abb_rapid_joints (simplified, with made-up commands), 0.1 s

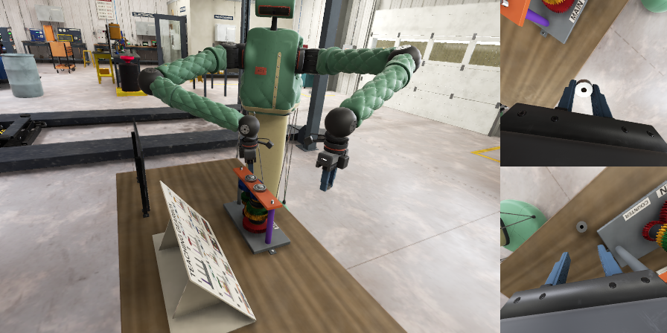R joints 79 30 -100 106 -102 72 -23, 690 9 873, -2 10 -99, 98 17 -1, 52. L joints 99 38 -117 79 -78 70 -87, 927 287 984, 0 -1 -100, -82 57 0, 29. Torso joints 750. Base. Camera 1712 137 1395, -89 -12 -43, -16 99 6
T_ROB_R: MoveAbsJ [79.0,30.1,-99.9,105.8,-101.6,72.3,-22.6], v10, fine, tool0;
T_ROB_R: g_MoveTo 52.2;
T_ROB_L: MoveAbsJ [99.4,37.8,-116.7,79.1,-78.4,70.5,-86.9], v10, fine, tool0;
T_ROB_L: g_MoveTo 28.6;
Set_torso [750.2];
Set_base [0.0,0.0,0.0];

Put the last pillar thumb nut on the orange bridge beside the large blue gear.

T_ROB_R: MoveAbsJ [78.1,25.0,-102.4,102.9,-105.2,74.3,-19.4], v300, fine, tool0;
T_ROB_L: MoveAbsJ [98.6,38.0,-116.2,73.8,-77.6,71.5,-92.1], v300, fine, tool0;
T_ROB_L: g_MoveTo 16.5;
Set_base [0.0,-0.1,0.0];
